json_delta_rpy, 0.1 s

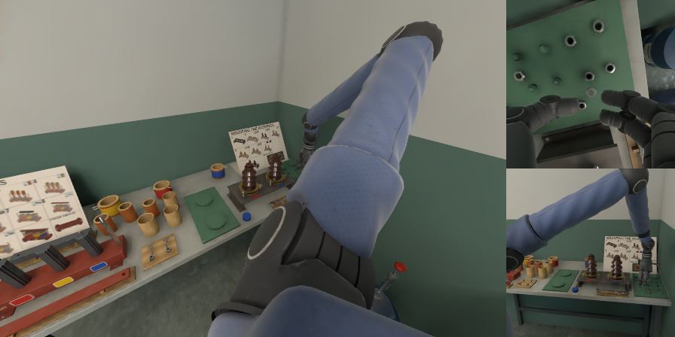R 125 -1015 50, 1 0 -100, -57 82 0, 27, tips 0 -27 158, 15 23 160, -15 23 160. Base. Head -68 32. Camera 84 -93 642, 32 -78 -53, -93 -38 0

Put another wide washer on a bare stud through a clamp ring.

{"arm": {"position": {"x": 0.1, "y": 0.5, "z": 0.3}, "grip": 0.16, "middle": {"middle_x": 0.0, "middle_y": -1.2, "middle_z": 0.5}}}
